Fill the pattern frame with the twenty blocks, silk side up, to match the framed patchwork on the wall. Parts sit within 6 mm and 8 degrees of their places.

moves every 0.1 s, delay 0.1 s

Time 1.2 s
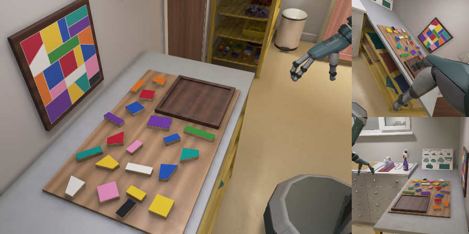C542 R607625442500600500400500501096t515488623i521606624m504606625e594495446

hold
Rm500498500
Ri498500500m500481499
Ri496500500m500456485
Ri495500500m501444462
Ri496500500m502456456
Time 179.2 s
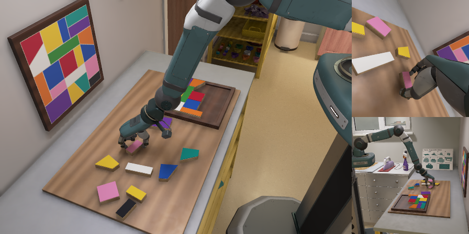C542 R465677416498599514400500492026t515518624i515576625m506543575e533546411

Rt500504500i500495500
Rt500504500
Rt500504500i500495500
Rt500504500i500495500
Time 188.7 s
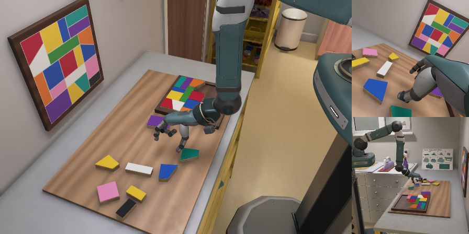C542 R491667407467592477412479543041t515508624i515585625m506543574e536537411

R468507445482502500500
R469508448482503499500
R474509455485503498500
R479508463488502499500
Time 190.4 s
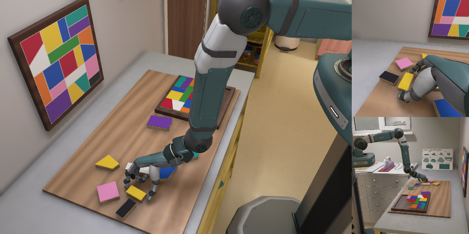C542 R472678372467578447415500552041t515508624i515585625m506543574e532552390

Rt500506500i500494500
R500500500
Rt500506500
Rt500504500i500495500
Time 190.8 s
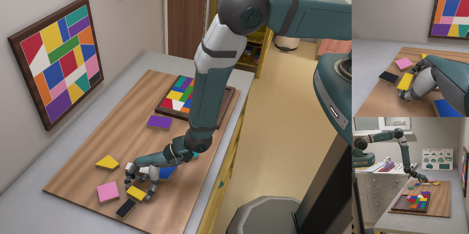C542 R472678372467578447415500552034t515512624i515581625m506543574e532552390

Rt500501500i500498500
Rt500505500i500494500m500500498
Rt500506500m500500497
Rt500507500i500493500m500500497
Ri501493499m500500497
Rm500500497
Rm500500497
Rt501507499m500500497
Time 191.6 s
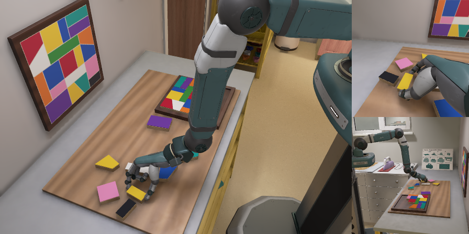C542 R472678372467578447415500552033t515513625i515579625m506543569e532552390

R500500500501499499500
R499500500504497498500m500500497
R498499500508494496500
R497499501511491494500
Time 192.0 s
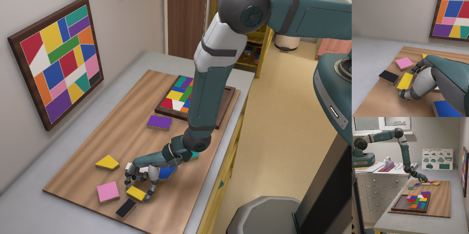C542 R472678373471581449413500549033t516513624i515579625m506543566e532552390

R497499501512489494500t499507500m500501499
R497499501513488494500
R497499501513488495500
R497499500512487495500
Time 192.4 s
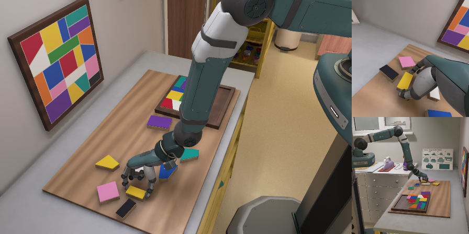C542 R471678373486591462406499534033t516513625i515579625m506544565e533548390

R498500500512486496500
R498500500512486497500
R498500500512486498500
R498500500512485499500
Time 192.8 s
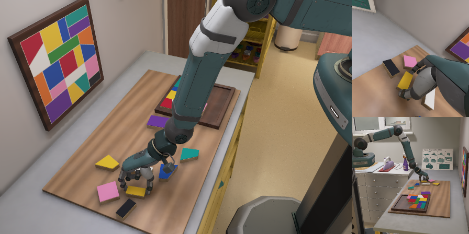C542 R471678374497597478401500514033t515513625i515579625m506544565e534546390

R498500500511485500500
R499500500511485500500
R500500500511485500500
R500500499511485501500
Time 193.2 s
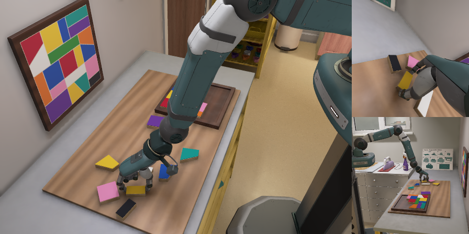C542 R470678375500600495400500491033t515513625i515579625m506544565e534545390

R499500499510485502500
R499500499510485503500
R500500499510485503500
R501501499510485503500
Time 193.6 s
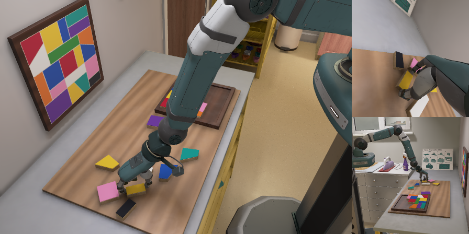C542 R470678375496599511405500468033t515513625i515579625m506544565e534545389

R502501498510485504500
R502501498510485505500
R502501499510486506500
R502501499510486507500
